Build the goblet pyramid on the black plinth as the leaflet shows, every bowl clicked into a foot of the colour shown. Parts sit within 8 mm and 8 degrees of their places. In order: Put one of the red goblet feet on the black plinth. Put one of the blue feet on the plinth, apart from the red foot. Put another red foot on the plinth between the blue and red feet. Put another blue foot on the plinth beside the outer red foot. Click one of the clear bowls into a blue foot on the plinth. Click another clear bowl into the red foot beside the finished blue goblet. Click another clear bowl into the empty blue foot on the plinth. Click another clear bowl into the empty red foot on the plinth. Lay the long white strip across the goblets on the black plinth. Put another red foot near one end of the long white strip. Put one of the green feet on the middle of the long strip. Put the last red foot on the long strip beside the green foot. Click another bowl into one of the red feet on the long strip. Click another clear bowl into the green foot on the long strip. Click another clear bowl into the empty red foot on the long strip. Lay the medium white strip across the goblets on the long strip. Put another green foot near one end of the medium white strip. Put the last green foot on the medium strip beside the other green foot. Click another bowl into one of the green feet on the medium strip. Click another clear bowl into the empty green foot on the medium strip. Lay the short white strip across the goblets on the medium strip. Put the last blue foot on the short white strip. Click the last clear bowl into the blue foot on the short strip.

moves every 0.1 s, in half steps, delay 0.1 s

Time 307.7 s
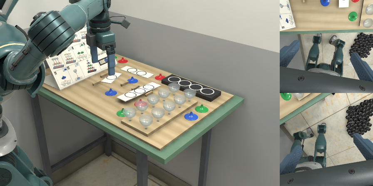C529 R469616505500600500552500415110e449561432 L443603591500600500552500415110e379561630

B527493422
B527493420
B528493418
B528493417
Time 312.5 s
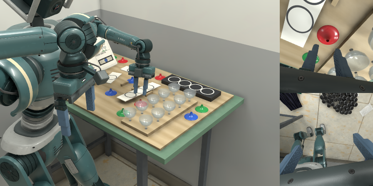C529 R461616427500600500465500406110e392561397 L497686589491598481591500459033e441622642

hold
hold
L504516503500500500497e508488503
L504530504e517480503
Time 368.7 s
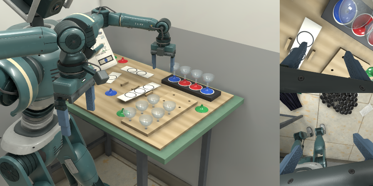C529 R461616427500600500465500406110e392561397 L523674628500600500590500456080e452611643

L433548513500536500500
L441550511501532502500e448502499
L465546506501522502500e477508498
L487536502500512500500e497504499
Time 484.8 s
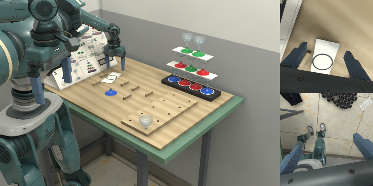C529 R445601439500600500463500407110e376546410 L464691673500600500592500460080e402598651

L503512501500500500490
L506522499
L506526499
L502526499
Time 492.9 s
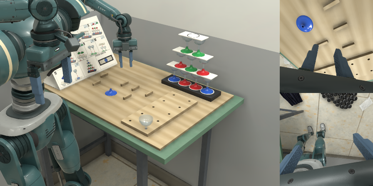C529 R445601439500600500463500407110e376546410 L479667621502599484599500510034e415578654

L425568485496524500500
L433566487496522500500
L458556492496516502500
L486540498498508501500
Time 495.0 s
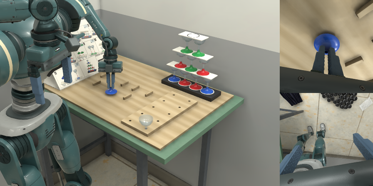C529 R445601439500600500463500407110e376546410 L461691618498598479599500489008e418582655

L564422506500486500500e485498497
L575424506500484500500e503504501
L580426506500484500500e520508503
L581424505498484501500e530512505
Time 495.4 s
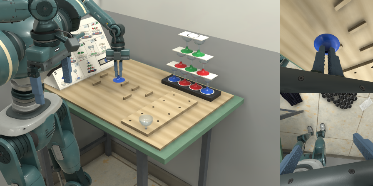C529 R445601439500600500463500407110e376546410 L474675619500598480600500498008e415580654

L581424505498484501500e537514506
L582424507500484500500e539514507
L582426507502486499500
L581426508500486500500
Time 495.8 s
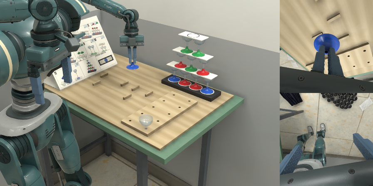C529 R445601439500600500463500407110e376546410 L491658620502598479600500510008e422582655

L580426506500484500500
L580426506500484500500
L580426506500486500500
L581426508499486498500
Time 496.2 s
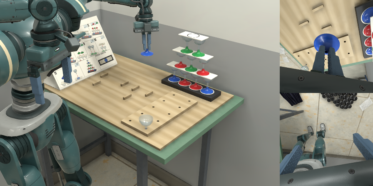C529 R445601439500600500463500407110e376546410 L508642622504598480598500521008e434585656

L581426508499484498500
L580426506502484499500
L581426505502484499500
L585430508500486500500
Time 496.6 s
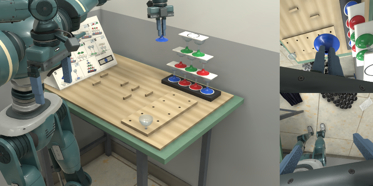C529 R445601439500600500463500407110e376546410 L526626623506598480595500532008e451588653

L592446509500486500500
Re502500499 L599464510502484499500e600504442
L603482508502484499500
L598496508502486499500
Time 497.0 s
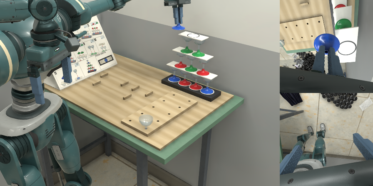C529 R445601439500600500463500407110e376546410 L545614625508598480591501542008e472591643

L565518505502490499500
L530530505
L508522507503498496500
L502508504
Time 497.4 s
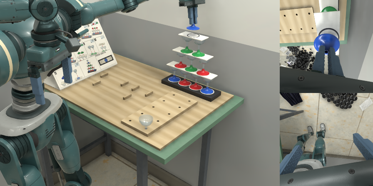C529 R445601438500600500463500407110e376546410 L559617626509598481587501549008e484590633

hold
hold
L502514499
L503528496
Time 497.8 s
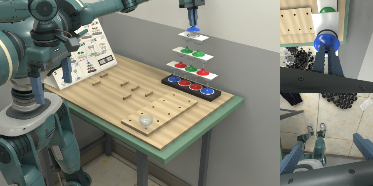C529 R445601439500600500463500407110e376546410 L560618626510598482587500549008e483591634

L503532496
L502526499
L500516500
L500508500500500500521
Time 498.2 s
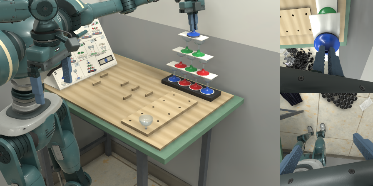C529 R445601439500600500463500407110e376546410 L560624626510598482587500549008e482593635

hold
L500502500
hold
hold
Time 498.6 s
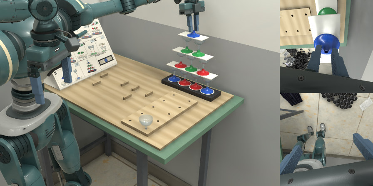C529 R445601439500600500463500407110e376546410 L560625626510598482587500549026e482593635

hold
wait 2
L500484500
L497470495500500500540
L480468470503504501540
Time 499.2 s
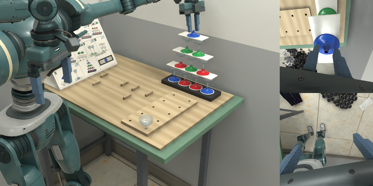C529 R445601439500600500463500407110e376546410 L560624626510598482587500549029e482593635

L463476440504506503540
L449494423504506503535
L447512415504508503500
L447530415505508504500
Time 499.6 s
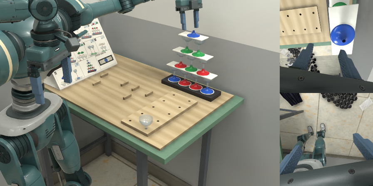C529 R445601439500600500463500407110e376546410 L553619615509598484589499546059e480593637

L448544416505508504500
L449554418504508503500
L451558422504508503500
L452560424504508503500
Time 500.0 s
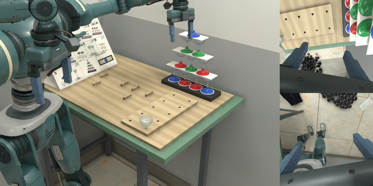C529 R445601439500600500463500407110e376546410 L542627597507599487591499541076e476595640

L452560424504508503500
L452560424504506503500
L454558423504506503500
L454558423504508503500e523516479
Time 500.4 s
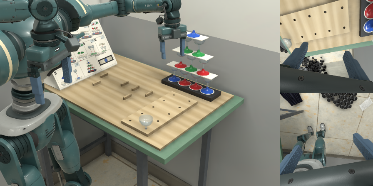C529 R445601439500600500463500407110e376546410 L532640581505599490593499536076e477598639

L452558424504508503500e528516472
L454556423504508503500
L454558423505508502500
L454558424505508502500
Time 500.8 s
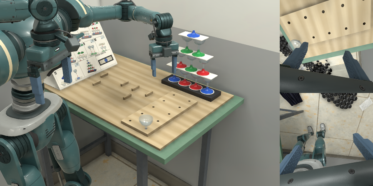C529 R445601439500600500463500407110e376546410 L521652564502600493595500531076e483602633

L453558425505508502500
L453556425503508501500
L454558424503506501500
L456558428505506502500
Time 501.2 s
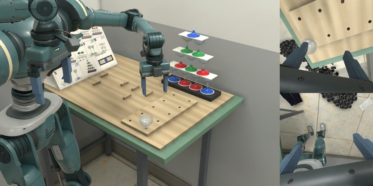C529 R445601439500600500463500407110e376546410 L511665548501600497597500525076e490610622

L460556435505508502500
L475548459
L490538485500502500500
L499522498
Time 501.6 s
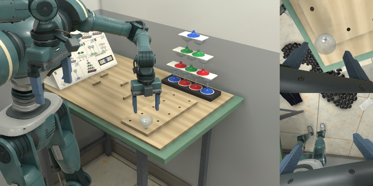C529 R445601438500600500463500407110e376546410 L503676535500600500598500520076e495618610

hold
hold
hold
L500514500
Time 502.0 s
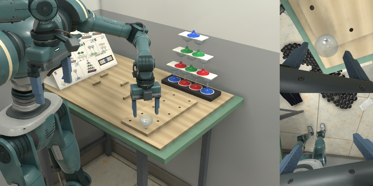C529 R445601439500600500463500407110e376546410 L503679534500600500598500520076e495620609

L501530497
L501536497
L502530499500500500468e500504496
L500518500
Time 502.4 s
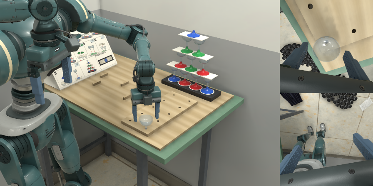C529 R445601439500600500463500407110e376546410 L503685534500600500598500520076e494622609

L502506499
L500502500
hold
hold
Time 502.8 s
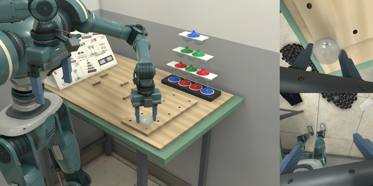C529 R445601439500600500463500407110e376546410 L503686534500600500598500520055e494622608

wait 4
L498502501
hold
hold
L498486501
L500468504
L510446520
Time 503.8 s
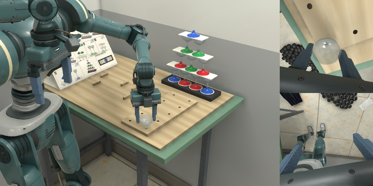C529 R445601439500600500463500407110e376546410 L503686534500600500598500520055e494621609

L525430539
L536428558
L543432570
L545436574
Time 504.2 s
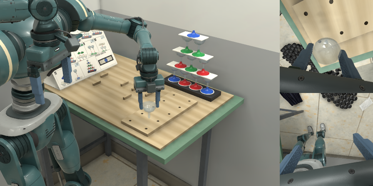C529 R445601439500600500463500407110e376546410 L508672542500600500598500520055e493614616

L546438576
L546438576
L546436576
L545436574
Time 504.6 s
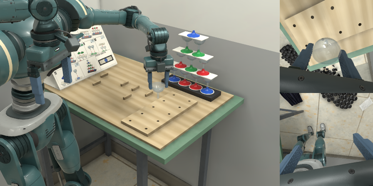C529 R445601439500600500463500407110e376546410 L517659558500600500598500520055e488605627

L546436576
L546438576
L545438574
L546438573
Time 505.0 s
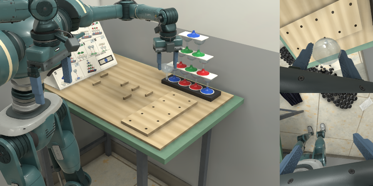C529 R445601439500600500463500407110e376546410 L527645574500600500598500520055e482599634

L546436576
L546438576
L546438576
L545438574
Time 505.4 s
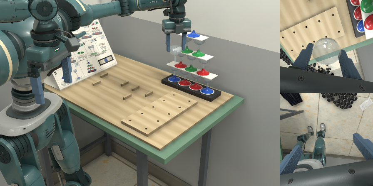C529 R445601439500600500463500407110e376546410 L537631590500600500598500520055e481596636

L546436573
L546436573
Re498500501 L547438575e520466478
L547438575e521446476
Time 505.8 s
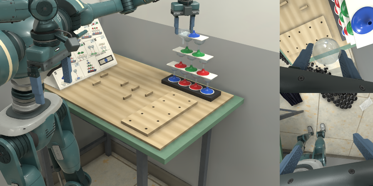C529 R445601439500600500463500407110e376546410 L547617606500600500598501520055e484592634

L545440574e523440470
L541452567e525450465
L535472556
L523500531502500499500
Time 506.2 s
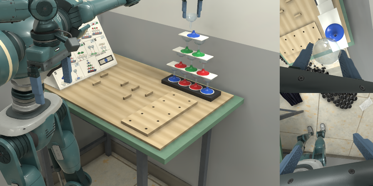C529 R445601439500600500463500407110e376546410 L556605622499600499598501520055e488581627

L508520512
L503520501
hold
hold
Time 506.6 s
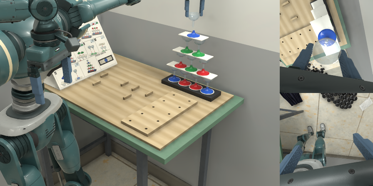C529 R445601439500600500463500407110e376546410 L559607626500600500598500520055e490580626

hold
L500500500
hold
L504504498
L506510495
L504514495
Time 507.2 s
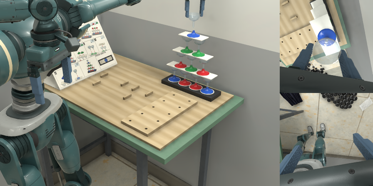C529 R445601439500600500463500407110e376546410 L560607626500600500598500520055e490580625

L501514497
L500510500
L500508500
L501508502
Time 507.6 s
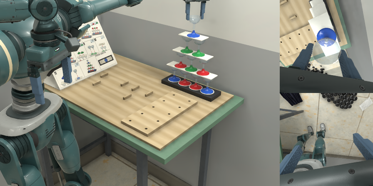C529 R445601439500600500463500407110e376546410 L560610625500600500598500520055e490582626

L501506502
hold
hold
hold
hold
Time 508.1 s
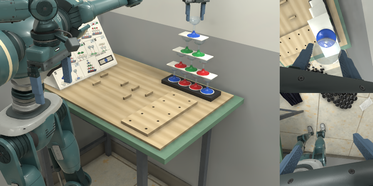C529 R445601439500600500463500407110e376546410 L560611625500600500598500520055e490582626

L500506500
L503514501
L504520503
L506526504
L506528504
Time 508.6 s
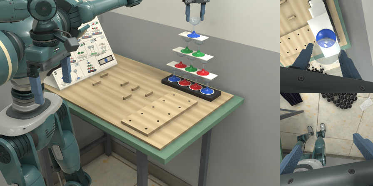C529 R445601438500600500463500407110e376546410 L560612625500600500598500520055e490583626

L506524504
L503516505
L500506504
L499498503
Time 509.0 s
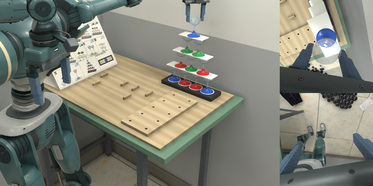C529 R445601438500600500463500407110e376546410 L560612625500600500598500520055e490583626

L498490501
L497490499
hold
hold
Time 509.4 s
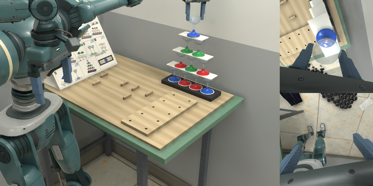C529 R445601439500600500463500407110e376546410 L560611625500600500598500520055e490582626

hold
L501506502
L501510502
L500508500
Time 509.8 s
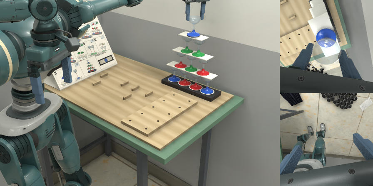C529 R445601439500600500463500407110e376546410 L560611625500600500598500520055e490582626

L502504499500500500519
hold
L500502500
hold
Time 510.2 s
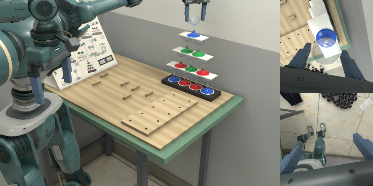C529 R445601439500600500463500407110e376546410 L560612625500600500598500520068e490583626

hold
hold
L500488500
L498472496
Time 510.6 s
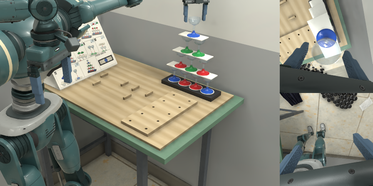C529 R445601439500600500463500407110e376546410 L560612626500600500598500520074e490583626

L487458484
L475454468e488484511
L456468449e469488532
L440490432e461498542
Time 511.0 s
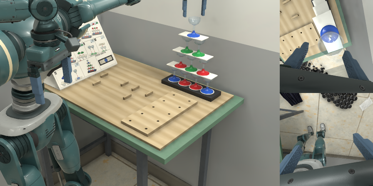C529 R445601439500600500463500407110e376546410 L558604622500600500598500520074e489580626

L434502424e464506539
L434502424e473506527
L438500426e479506520
L442500431e485506514
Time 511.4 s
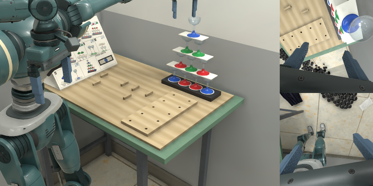C529 R445601439500600500463500407110e376546410 L544603607500600501598499520074e482580634

L457500448e494500505
L472502467
L487500484
hold
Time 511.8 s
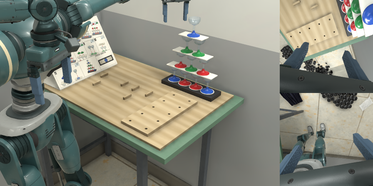C529 R445601439500600500463500407110e376546410 L535603596500600501598500520074e480580636

hold
hold
hold
hold
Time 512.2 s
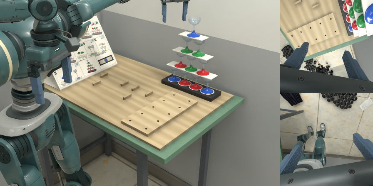C529 R445601439500600500463500407110e376546410 L534603595500600500598500520074e480580636

hold
hold
hold
hold
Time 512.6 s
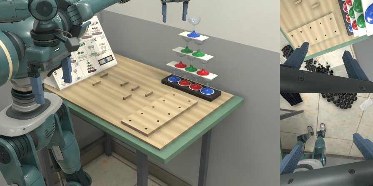C529 R445601439500600500463500407110e376546410 L534603595500600500598500520074e480580636

hold
hold
hold
hold
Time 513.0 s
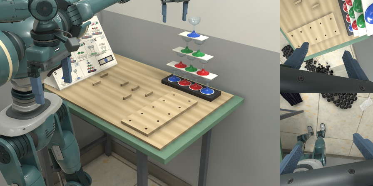C529 R445601439500600500463500407110e376546410 L534603595500600500598500520074e480580636

done
